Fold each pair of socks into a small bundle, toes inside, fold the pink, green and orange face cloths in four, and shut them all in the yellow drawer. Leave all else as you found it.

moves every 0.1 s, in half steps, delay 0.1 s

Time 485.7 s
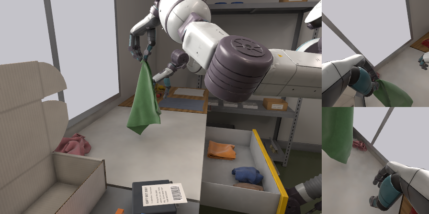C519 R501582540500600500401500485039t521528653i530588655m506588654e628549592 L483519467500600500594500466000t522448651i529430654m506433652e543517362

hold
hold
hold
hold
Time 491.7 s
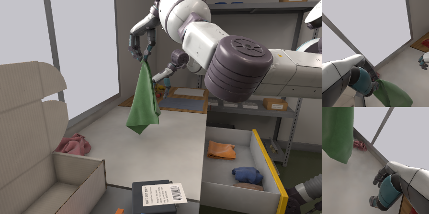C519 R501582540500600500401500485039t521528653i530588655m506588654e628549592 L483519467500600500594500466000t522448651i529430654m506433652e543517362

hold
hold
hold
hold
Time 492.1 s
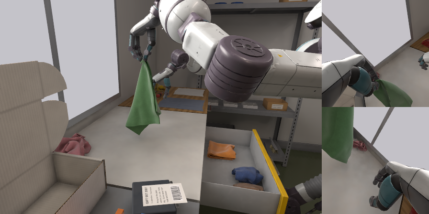C519 R501582540500600500401500485039t521528653i530588655m506588654e628549592 L483519467500600500594500466000t522448651i529430654m506433652e543517362

hold
hold
hold
L498498501494500502500
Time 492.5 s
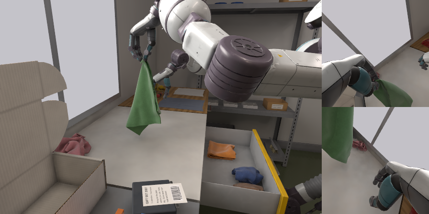C519 R501582540500600500401500485039t521528653i530588655m506588654e628549592 L483519467500600500594500466000t522448651i529430654m506433652e543517362

L496498501489500505500
L495496503483500507500
L493498504479500508500
L491494505475502509500
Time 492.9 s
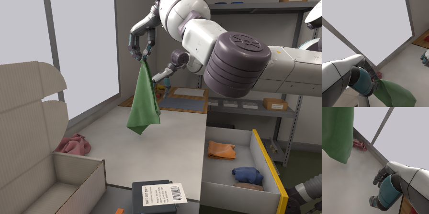C519 R501582540500600500401500485039t521528653i530588655m506588654e628549592 L482519467496599490594500466000t522448651i529430654m506433652e543513365

L491496506476502511500
L493496506476502511500i500516494
L493498504476500511500
L491498505473502509500m500505498
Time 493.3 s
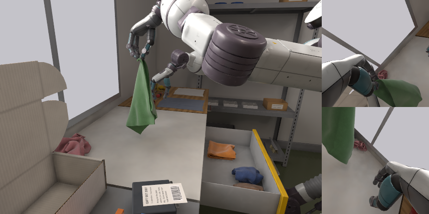C519 R501582540500600500401500485039t521528653i530588655m506588654e628549592 L480518467489595471594500465000t523448651i531431654m506433652e543508371

L491498505475502509500
L491496505476502511500
L493498504476500511500
L492496502476500511500e503472526
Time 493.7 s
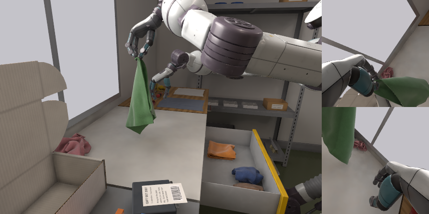C519 R501582540500600500401500485039t521528653i530588655m506588654e628549592 L478517467483589458593501464000t523448651i531431654m506433652e543504377

L491498505475502509500e504474524
L491500505475502509500e504476524
L491500505475502509500
L491498505476502511500
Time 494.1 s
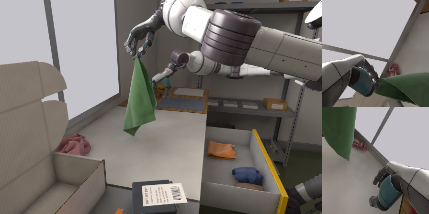C519 R501582540500600500401500485039t521528653i530588655m506588654e628549592 L476517468477578442593500463000t523448651i531430654m506434652e544499382

L493498504476502511500
L493500504476502511500
L493500504477502508500
L492500502481500507500
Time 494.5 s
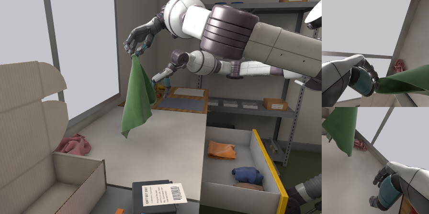C519 R502582540500600500401500485039t521528653i530588655m506588654e628549592 L474516468472567432592500462000t523448651i531430654m506434652e544497387

L494500502485500506500
hold
hold
hold
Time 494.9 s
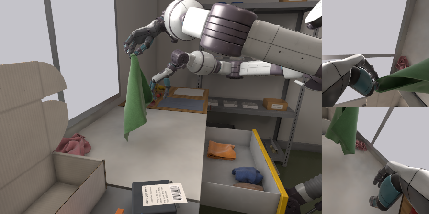C519 R501582540500600500401500485039t521528653i530588655m506588654e628549592 L473516468470562427592500462000t523448651i531430654m506434652e544496389

hold
hold
hold
hold
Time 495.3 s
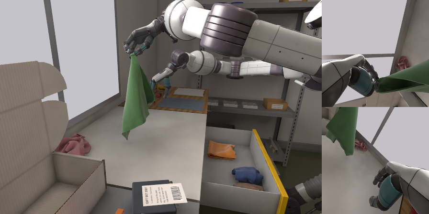C519 R501582540500600500401500485039t521528653i530588655m506588654e628549592 L473516468470562428592500462000t523448651i531430654m506434652e544496389

hold
hold
hold
hold
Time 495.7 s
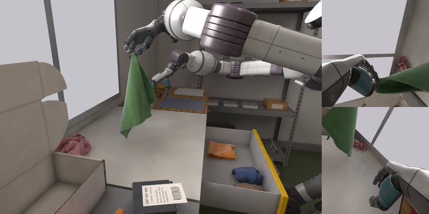C519 R501582540500600500401500485039t521528653i530588655m506588654e628549592 L473516468470562428592500462000t523448651i531430654m506434652e544496389

hold
hold
hold
hold
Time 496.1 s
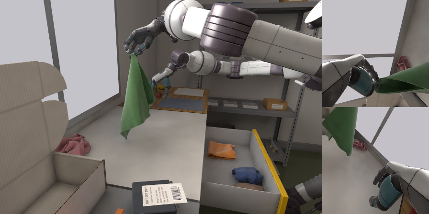C519 R501582540500600500401500485039t521528653i530588655m506588654e628549592 L473516468470562428592500462000t523448651i531430654m506434652e544496389

hold
hold
hold
hold
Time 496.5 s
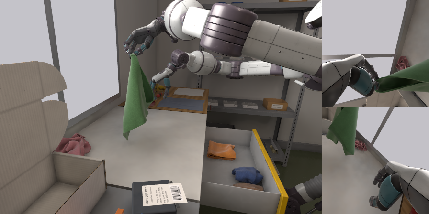C519 R501582540500600500401500485039t521528653i530588655m506588654e628549592 L473516468470562428592500462000t523448651i531430654m506434652e544496389

hold
hold
hold
hold
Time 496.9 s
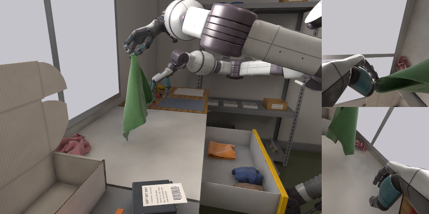C519 R501582540500600500401500485039t521528653i530588655m506588654e628549592 L473516468470562428592500462000t523448651i531430654m506434652e544496389

hold
hold
hold
hold
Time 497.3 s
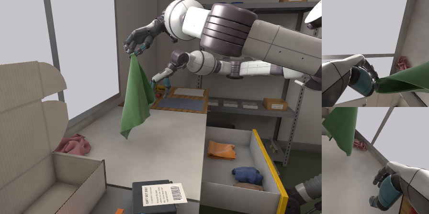C519 R501582540500600500401500485039t521528653i530588655m506588654e628549592 L473516468470562428592500462000t523448651i531430654m506434652e544496389

hold
hold
R511496487505496503500
R524492473512494505500t500499500i500501500m500501500e510488508
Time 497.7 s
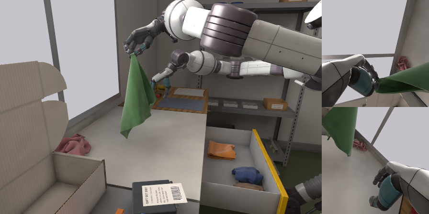C519 R502582539499600501401500484039t521528653i530588655m506588654e628549592 L473516468470562428592500462000t523448651i531430654m506434652e544496389

R538484457519490509500
R546480448522488513500 L501498498
R548480439524486512500
R545480438524486512500t501499500m500501500
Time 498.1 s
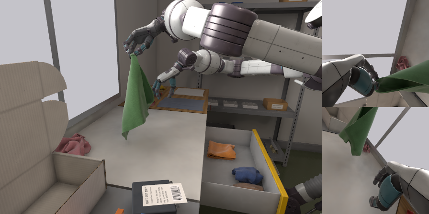C519 R510578530491598515403495476040t521528653i530589655m506589654e631546594 L473516468470562428592500462000t523448651i531430654m506434652e544496389

R539480438524486512500
R537484436524486512500
R532482435524486512500e479490491
R526480435524486512500t500499500i500501500e469488486
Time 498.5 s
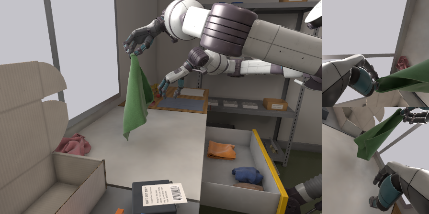C519 R517573516479592532407491464042t522527653i530589655m506590654e628545593 L473516468470562428592500462000t523448651i531430654m506434652e544496389

R520480437524488512500e461488479
R513484434524488512500
R505482434526486512500
R498482432526486512500
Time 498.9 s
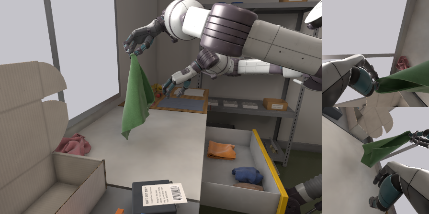C519 R519570505469585543411490456043t522526653i530590655m506590654e620544588 L473516468470562428592500462000t523448651i531430654m506434652e544496389

R495480427526486514500t500500501
R491478422529484515500e436484453
R490478416531482516500e432480448
R489478414531482516500e430476440
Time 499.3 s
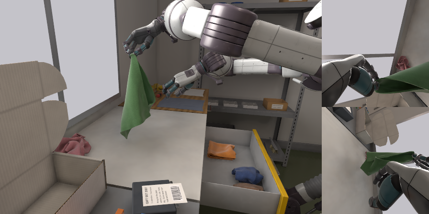C519 R516565491456571555417492444043t521526654i530590655m506590654e607541579 L473516468470562428592500462000t523448651i531430654m506434652e544496389

R489480412531484516500 L500500500
R487478412529484517500
R487482414526484514500
R489484420524486512500e446478436
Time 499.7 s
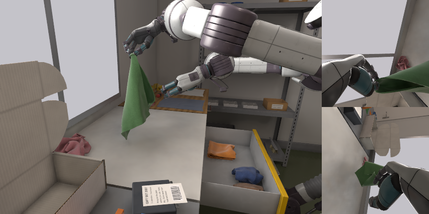C519 R513560471442552562426497433043t521526654i530590655m506590654e594538566 L473516468470562428592500462000t523448651i531430654m506434652e544496389

R489484426522488511500e451474441
R487488435517490510500e458480445
R482494447510494506500
R475496461
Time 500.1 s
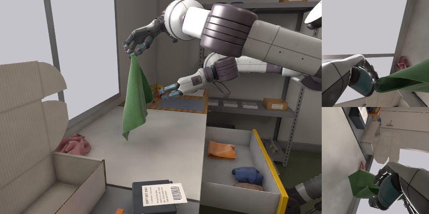C519 R510557460436542564429500429043t521526654i530590655m506590654e585534555 L473516468470562428592500462000t523448651i531430654m506434652e544496389

R465500478
R462500491
R473500501
hold
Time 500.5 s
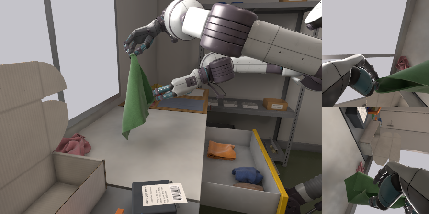C519 R503557457436543564429500429043t521526654i530590655m506590654e583535551 L473516468470562428592500462000t523448651i531430654m506434652e544496389

R500500500
hold
hold
hold
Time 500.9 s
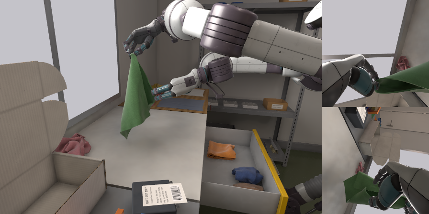C519 R503557457436542564430500429043t521526654i530590655m506590654e583535551 L473516468470562428592500462000t523448651i531430654m506434652e544496389

hold
R497502505t500502500i500498500m500498500
R494506508t500505499m500499500
R489508513t501513497i500493498m500497499
R488510516t500503500i500498500m500498500e507496511
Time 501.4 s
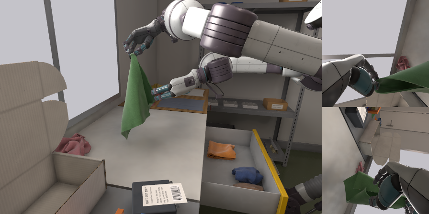C519 R502558459436542564430500429035t522532653i530587654m506588654e583536552 L473516468470562428592500462000t523448651i531430654m506434652e544496389

R486510518t500501501i500497501m500496501e510500516
R486510518t499499501m500496501e510504514
R486512516t500501500i500499500m500499500e507506511
R484512517t500508499i500495499m500497499
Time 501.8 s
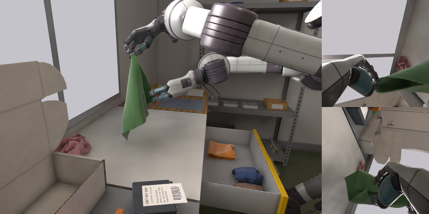C519 R500560462436542564430500429030t522533653i530584655m506584655e585536554 L473516468470562428592500462000t523448651i531430654m506434652e544496389

R484512517t499500500i500498500m500498500
R484512517t500501500i500497500
R486510516t500497500i500501500
R485508514t500498500
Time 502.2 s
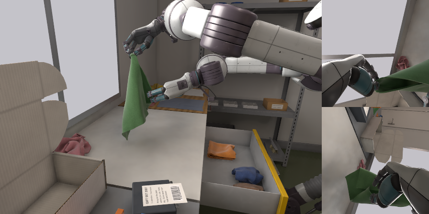C519 R496563465436543564430500429025t521536653i530581655m506582655e586537556 L473516468470562428592500462000t523448651i531430654m506434652e544496389

R489506511
R491506506
R495504503
hold
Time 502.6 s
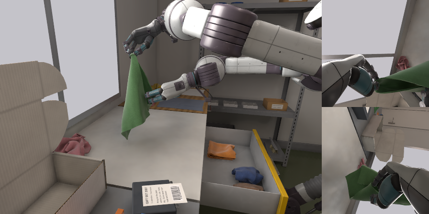C519 R494564467436542564430500429027t521534653i530582654m506582655e587538557 L473516468470562428592500462000t523448651i531430654m506434652e544496389

hold
hold
hold
hold
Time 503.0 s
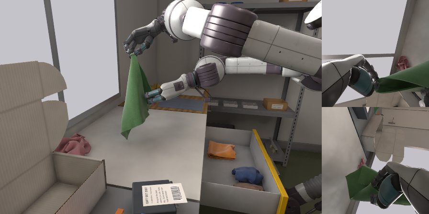C519 R494564467436542564430500429027t521534653i530582654m506582655e587538557 L473516468470562428592500462000t523448651i531430654m506434652e544496389

hold
hold
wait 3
R501500502t500502500i500498500m500498500
R499502504t500503500
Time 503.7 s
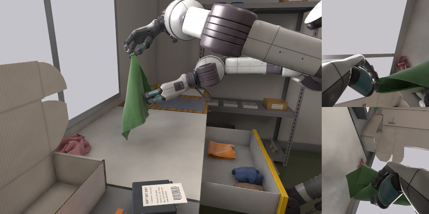C519 R494564467436542564430500429027t521534653i530582654m506582655e587538557 L473516468470562428592500462000t523448651i531430654m506434652e544496389

Rt501511498i500493499m500496499
R497502505t500501500i500498500m500497500
Rt500502501i500496500m500495500
R499502504m500496500
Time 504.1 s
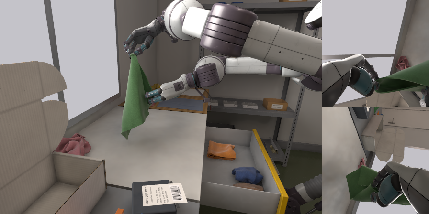C519 R494564468436542564430500429017t522540652i530578654m506578654e588538558 L473516468470562428592500462000t523448651i531430654m506434652e544496389

Rt500503500i500496500
Rt500505500i500496500m500496500
Rt500505500i500496500
Rt500507498i500496499m500498499
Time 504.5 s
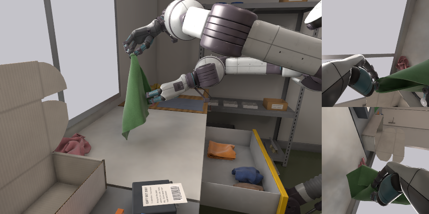C519 R494564469436542564430500429010t522543653i530573654m506573654e588538558 L473516468470562428592500462000t523448651i531430654m506434652e544496389

Rt502517494i499490496m500494497
Rt503524490i499485494m500491496
Ri499486495
hold
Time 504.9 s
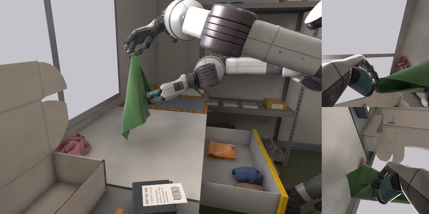C519 R494564469436542564430500429000t522551651i529569653m506567652e588538558 L473516468470562428592500462000t523448651i531430654m506434652e544496389

Rm501497499
Rt503520492m501496499
Ri500486495
hold
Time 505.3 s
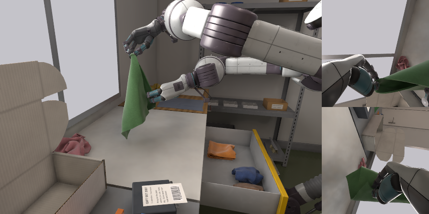C519 R494564469436542564430500429000t521551651i529568653m506566652e588538558 L473516468470562428592500462000t523448651i531430654m506434652e544496389

Rt503521492i500485494m500496498
hold
Rm500495498
hold
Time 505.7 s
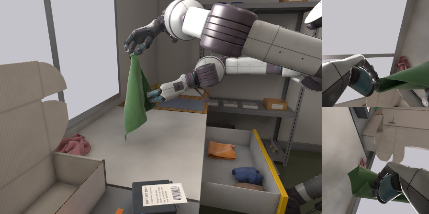C519 R494564469436542564430500429000t521551651i529568654m506566652e588538558 L473516468470562428592500462000t523448651i531430654m506434652e544496389

hold
Rt503521491
hold
hold
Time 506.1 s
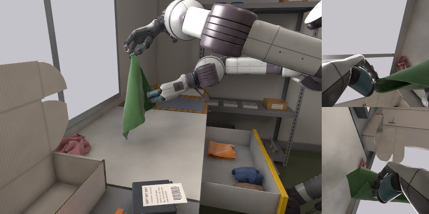C519 R494564469436542564430500429000t521551651i529568654m506566652e588538558 L473516468470562428592500462000t523448651i531430654m506434652e544496389

hold
hold
hold
hold
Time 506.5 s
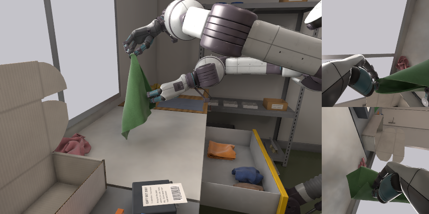C519 R494564469436542564430500429000t521551651i529568654m506566652e588538558 L473516468470562428592500462000t523448651i531430654m506434652e544496389

hold
hold
hold
hold
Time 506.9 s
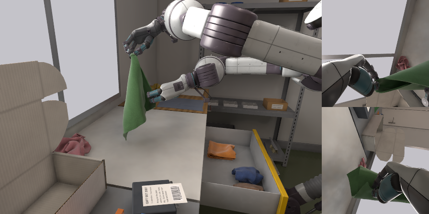C519 R494564469436542564430500429000t521551651i529568654m506566652e588538558 L473516468470562428592500462000t523448651i531430654m506434652e544496389

hold
hold
hold
hold
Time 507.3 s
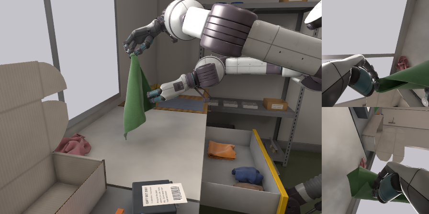C519 R494564469436542564430500429000t521551651i529568654m506566652e588538558 L473516468470562428592500462000t523448651i531430654m506434652e544496389

hold
hold
hold
hold
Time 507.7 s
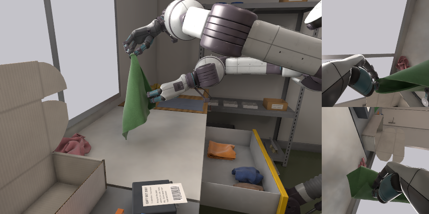C519 R494564469436542564430500429000t521551651i529568654m506566652e588538558 L473516468470562428592500462000t523448651i531430654m506434652e544496389

hold
hold
hold
hold
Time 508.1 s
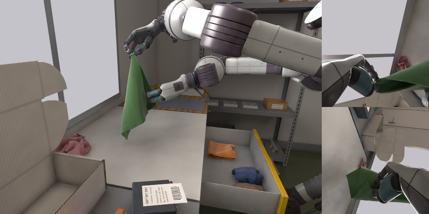C519 R494564469436542564430500429000t521551651i529568654m506566652e588538558 L473516468470562428592500462000t523448651i531430654m506434652e544496389

hold
hold
hold
hold
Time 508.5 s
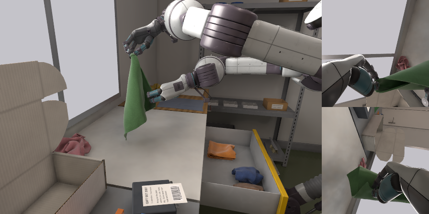C519 R494564469436542564430500429000t521551651i529568654m506566652e588538558 L473516468470562428592500462000t523448651i531430654m506434652e544496389

hold
hold
hold
hold
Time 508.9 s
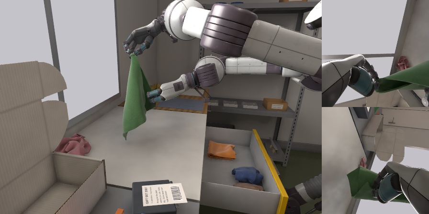C519 R494564469436542564430500429000t521551651i529568654m506566652e588538558 L473516468470562428592500462000t523448651i531430654m506434652e544496389

hold
hold
hold
hold
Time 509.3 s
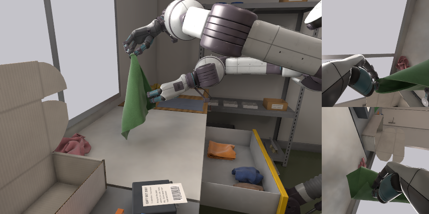C519 R494564469436542564430500429000t521551651i529568654m506566652e588538558 L473516468470562428592500462000t523448651i531430654m506434652e544496389

hold
hold
hold
hold
